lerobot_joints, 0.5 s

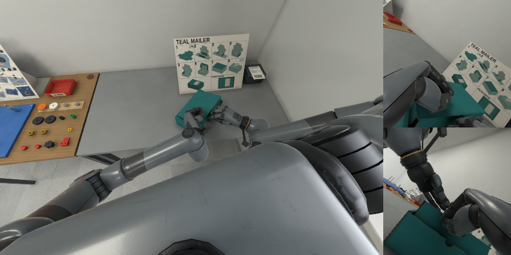R joints 9 91 -77 122 58 55 -12, 388 -232 912, 57 57 -59, 42 42 80, 0, tips 16 45 121, 24 51 125, 6 49 124, -13 51 121. L joints 29 16 -73 113 145 77 -29, 424 -182 949, 52 -77 -37, -82 -58 4, 0, tips 16 -44 120, 24 -49 124, 6 -48 123, -13 -49 119. Torso joints 723. Base. Head -20 63. Camera 110 -21 1457, 43 -16 -89, -34 -94 0
{"right_j1.pos": 8.7, "right_j2.pos": 90.6, "right_j3.pos": -76.7, "right_j4.pos": 122.1, "right_j5.pos": 57.9, "right_j6.pos": 54.9, "right_j7.pos": -12.3, "right_grip.pos": 0, "right_thumb_x.pos": 15.9, "right_thumb_y.pos": 45.3, "right_thumb_z.pos": 121.5, "right_index_x.pos": 23.9, "right_index_y.pos": 51.4, "right_index_z.pos": 124.7, "right_middle_x.pos": 5.6, "right_middle_y.pos": 49.2, "right_middle_z.pos": 123.7, "right_ring_x.pos": -12.9, "right_ring_y.pos": 51.0, "right_ring_z.pos": 120.9, "left_j1.pos": 29.0, "left_j2.pos": 15.8, "left_j3.pos": -73.0, "left_j4.pos": 112.6, "left_j5.pos": 145.2, "left_j6.pos": 76.6, "left_j7.pos": -29.2, "left_grip.pos": 0, "left_thumb_x.pos": 15.5, "left_thumb_y.pos": -43.5, "left_thumb_z.pos": 119.8, "left_index_x.pos": 23.7, "left_index_y.pos": -49.1, "left_index_z.pos": 123.8, "left_middle_x.pos": 5.6, "left_middle_y.pos": -48.1, "left_middle_z.pos": 123.5, "left_ring_x.pos": -12.7, "left_ring_y.pos": -48.6, "left_ring_z.pos": 119.4, "t1.pos": 722.9, "forward.pos": 0.0, "left.pos": 0.0, "turn_left.pos": 0.0, "pan.pos": -20.0, "tilt.pos": 62.9}

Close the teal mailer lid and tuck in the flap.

{"right_j1.pos": 6.1, "right_j2.pos": 94.6, "right_j3.pos": -77.9, "right_j4.pos": 122.4, "right_j5.pos": 55.1, "right_j6.pos": 59.7, "right_j7.pos": -10.6, "right_grip.pos": 0, "right_thumb_x.pos": 22.0, "right_thumb_y.pos": 73.4, "right_thumb_z.pos": 106.1, "right_index_x.pos": 21.8, "right_index_y.pos": 31.4, "right_index_z.pos": 114.8, "right_middle_x.pos": 5.6, "right_middle_y.pos": 40.4, "right_middle_z.pos": 119.1, "right_ring_x.pos": -13.4, "right_ring_y.pos": 51.1, "right_ring_z.pos": 121.0, "left_j1.pos": 28.1, "left_j2.pos": 14.9, "left_j3.pos": -75.3, "left_j4.pos": 108.5, "left_j5.pos": 142.6, "left_j6.pos": 75.0, "left_j7.pos": -25.5, "left_grip.pos": 0, "left_thumb_x.pos": 20.8, "left_thumb_y.pos": -65.9, "left_thumb_z.pos": 108.2, "left_index_x.pos": 22.6, "left_index_y.pos": -31.4, "left_index_z.pos": 114.4, "left_middle_x.pos": 5.6, "left_middle_y.pos": -41.0, "left_middle_z.pos": 119.0, "left_ring_x.pos": -12.7, "left_ring_y.pos": -47.6, "left_ring_z.pos": 119.3, "t1.pos": 724.5, "forward.pos": 0.0, "left.pos": 0.0, "turn_left.pos": 0.0, "pan.pos": -20.0, "tilt.pos": 63.0}
